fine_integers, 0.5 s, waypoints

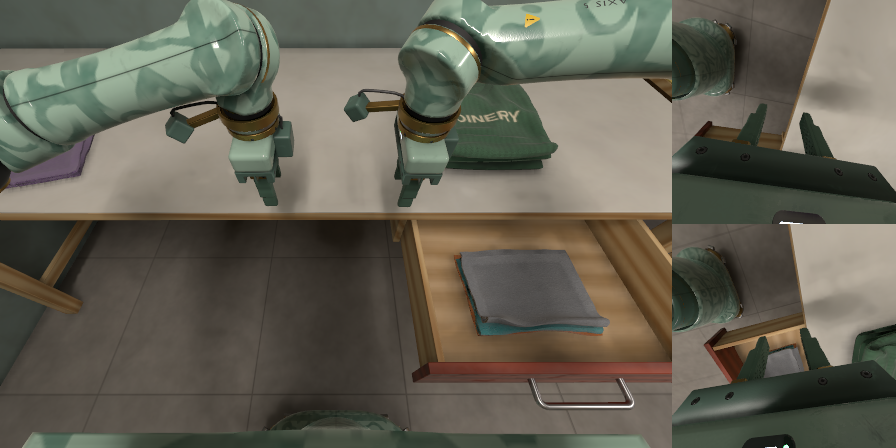R 479 -108 948, 8 0 -100, 100 -1 8, 44. L 482 103 948, 8 0 -100, 100 2 8, 47. Base. Head 0 55. Camera 169 -1 1286, 57 0 -82, 0 -100 0
47950,-10780,94790,21877,21726,859,4428,48209,10295,94847,21628,21997,900,4691,0,0,0,24,9612

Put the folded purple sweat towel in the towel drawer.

48006,-10708,94757,21861,21716,865,4428,48282,10353,94794,21632,22001,893,4691,1397,4588,1,24,9611
